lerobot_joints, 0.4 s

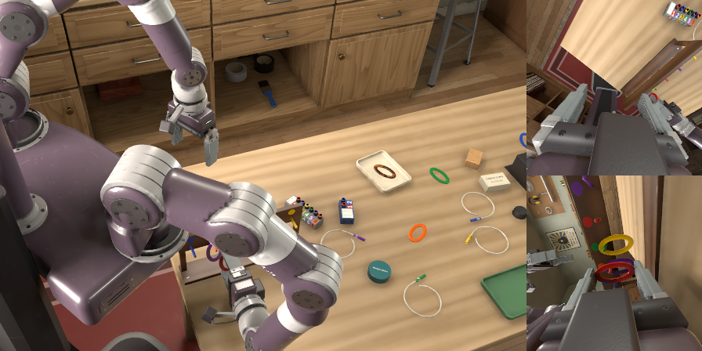R joints 66 99 19 84 -122 -72 72, 256 -191 99, 50 86 -10, -6 -8 -100, 69. L joints -35 26 23 108 0 23 35, 348 -12 276, 0 0 -100, 0 -100 0, 94. Torso joints 886. Base. Camera -307 -683 1173, 56 40 -72, 62 -78 4
{"right_j1.pos": 66.3, "right_j2.pos": 98.8, "right_j3.pos": 19.2, "right_j4.pos": 84.1, "right_j5.pos": -122.5, "right_j6.pos": -71.7, "right_j7.pos": 71.9, "right_grip.pos": 74, "left_j1.pos": -34.8, "left_j2.pos": 26.0, "left_j3.pos": 23.1, "left_j4.pos": 108.2, "left_j5.pos": -0.3, "left_j6.pos": 22.6, "left_j7.pos": 35.2, "left_grip.pos": 100, "t1.pos": 886.0, "forward.pos": 0.0, "left.pos": 0.0, "turn_left.pos": 0.0}

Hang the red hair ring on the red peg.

{"right_j1.pos": 56.2, "right_j2.pos": 99.5, "right_j3.pos": 14.0, "right_j4.pos": 77.3, "right_j5.pos": -114.3, "right_j6.pos": -80.0, "right_j7.pos": 80.7, "right_grip.pos": 70, "left_j1.pos": -34.8, "left_j2.pos": 25.9, "left_j3.pos": 23.1, "left_j4.pos": 108.2, "left_j5.pos": -0.3, "left_j6.pos": 22.6, "left_j7.pos": 35.1, "left_grip.pos": 100, "t1.pos": 886.0, "forward.pos": 0.1, "left.pos": 0.0, "turn_left.pos": 0.0}
